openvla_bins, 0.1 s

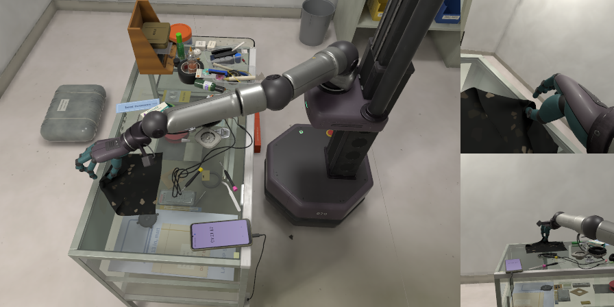R -382 62 992, -41 66 64, -86 -4 -50, 35, tips 22 24 125, 21 63 124, 5 84 111, -13 107 122, -32 96 106. Camera 1631, 0 -58 -81

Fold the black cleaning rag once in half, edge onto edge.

136 129 126 133 132 119 96 128 128 128 128 129 128 128 128 128 128 128 128 128 128 128
